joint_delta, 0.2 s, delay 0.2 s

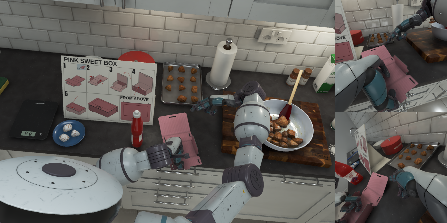R joints 78 32 -38 45 97 -101 -19, 775 -295 968, -68 39 -62, 65 72 -26, 0, tips 49 107 123, 40 139 148, 8 49 87. L joints 52 8 -60 113 5 -93 85, 575 -222 913, 3 -42 -91, -98 -20 6, 25, tips 24 -26 134, 25 -90 135, 8 -54 93. Torso joints 507. Camera -104 -209 2121, 60 7 -79, 20 -98 7

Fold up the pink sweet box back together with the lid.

R486493498501495505483500t495489493i500497501m500501493 L499500503491506504499506t500500501i497488503m500500501
